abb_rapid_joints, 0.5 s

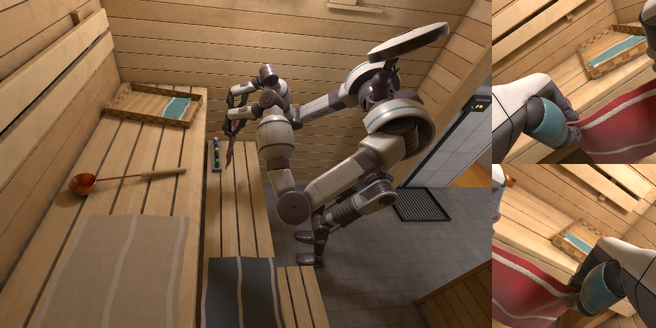R joints 57 20 -19 123 19 -100 25, 711 -128 520, 19 6 -98, 98 9 20, 0, tips 20 44 154, 30 63 155, 6 62 155. L joints 79 35 -54 125 27 -100 66, 691 70 521, 19 -2 -98, -98 -9 -19, 0, tips 20 -47 154, 30 -66 156, 6 -65 154. Torso joints 485. Base. Camera 593 1005 1230, 1 -72 -69, -99 -11 11
T_ROB_R: MoveAbsJ [56.8,19.5,-18.7,123.2,19.1,-100.4,25.5], vmax, fine, tool0;
T_ROB_R: g_MoveTo 0.0;
T_ROB_R: Set_thumb [20.0,44.2,153.7];
T_ROB_R: Set_index [29.7,63.4,155.2];
T_ROB_R: Set_middle [6.0,61.7,154.6];
T_ROB_L: MoveAbsJ [79.0,35.5,-53.7,124.6,27.1,-100.5,66.2], vmax, fine, tool0;
T_ROB_L: g_MoveTo 0.0;
T_ROB_L: Set_thumb [20.1,-47.4,153.9];
T_ROB_L: Set_index [29.8,-65.6,155.8];
T_ROB_L: Set_middle [5.6,-64.7,153.9];
Set_torso [485.2];
Set_base [0.0,0.0,0.0];

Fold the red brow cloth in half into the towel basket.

T_ROB_R: MoveAbsJ [59.8,21.0,-15.9,123.4,19.2,-98.7,24.4], vmax, fine, tool0;
T_ROB_R: Set_thumb [22.2,56.7,150.2];
T_ROB_R: Set_index [29.1,53.4,151.5];
T_ROB_R: Set_middle [6.5,58.0,153.0];
T_ROB_L: MoveAbsJ [83.9,31.6,-54.7,122.6,24.0,-100.6,65.2], vmax, fine, tool0;
T_ROB_L: Set_thumb [22.1,-60.4,150.0];
T_ROB_L: Set_index [29.1,-54.0,151.6];
T_ROB_L: Set_middle [5.9,-62.8,153.2];
Set_base [0.1,0.0,0.0];
